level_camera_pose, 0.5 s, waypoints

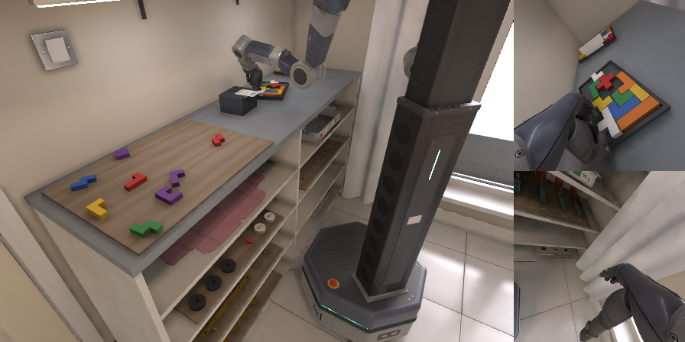R 714 702 1131, 0 100 -1, -22 1 97, 96, tips 15 -12 123, 21 106 124, 4 106 125, -13 107 122, -28 104 102. L -14 428 1282, 0 100 0, -28 0 -96, 15, tips 17 -26 106, 17 -68 108, 7 -43 74, -10 -40 66, -21 -40 59. Base. Camera 1327, -2 56 83, 100 4 0
R679675533500600499478501597096t500500500i500500500m500500500r500500500l500500500 L496607570500600500472500404015t500500500i500500500m500500500r500500500l500500500 B500500500

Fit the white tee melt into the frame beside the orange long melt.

R679675533500600500478500598096 L501608569500600500472500404016t501500501l500501500
